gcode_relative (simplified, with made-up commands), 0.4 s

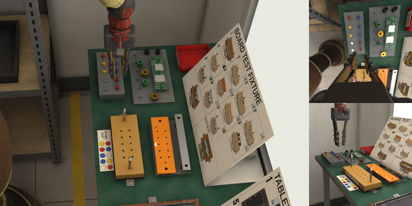R 576 -90 131, -2 0 -100, 85 -53 -1, 22. Camera -51 -949 1386, 41 44 -80, 79 -61 7

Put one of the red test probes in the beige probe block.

G91 G1 X2.7 Y4.1 Z-15.3 A0.0 B0.2 C1.1 S22.2
